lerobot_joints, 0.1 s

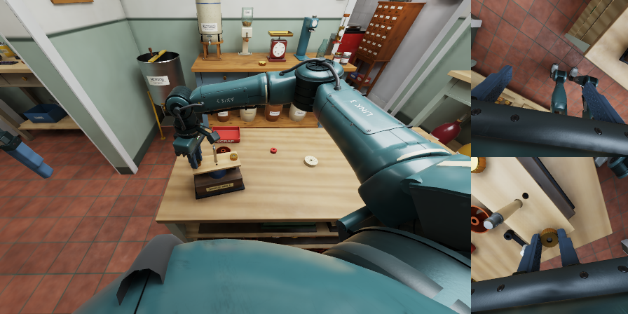R joints 95 19 -101 87 -85 80 -166, 484 -50 145, 0 0 -100, -80 60 0, 26. L joints 121 60 -104 106 -72 98 -135, 421 292 300, 0 0 -100, 0 -100 0, 110. Torso joints 403. Base. Head -23 46. Camera 104 -31 532, 64 -27 -72, -39 -92 0
{"right_j1.pos": 95.0, "right_j2.pos": 19.5, "right_j3.pos": -101.5, "right_j4.pos": 87.0, "right_j5.pos": -84.7, "right_j6.pos": 80.4, "right_j7.pos": -166.2, "right_grip.pos": 24, "left_j1.pos": 120.6, "left_j2.pos": 60.4, "left_j3.pos": -104.3, "left_j4.pos": 106.3, "left_j5.pos": -72.2, "left_j6.pos": 97.9, "left_j7.pos": -134.7, "left_grip.pos": 100, "t1.pos": 403.2, "forward.pos": 0.0, "left.pos": 0.0, "turn_left.pos": 0.0, "pan.pos": -22.8, "tilt.pos": 45.8}

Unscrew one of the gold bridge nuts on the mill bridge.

{"right_j1.pos": 95.1, "right_j2.pos": 19.3, "right_j3.pos": -101.4, "right_j4.pos": 86.8, "right_j5.pos": -84.6, "right_j6.pos": 80.4, "right_j7.pos": -164.2, "right_grip.pos": 37, "left_j1.pos": 120.6, "left_j2.pos": 60.5, "left_j3.pos": -104.3, "left_j4.pos": 106.3, "left_j5.pos": -72.3, "left_j6.pos": 97.9, "left_j7.pos": -134.7, "left_grip.pos": 100, "t1.pos": 403.3, "forward.pos": 0.0, "left.pos": 0.0, "turn_left.pos": 0.0, "pan.pos": -22.7, "tilt.pos": 45.7}
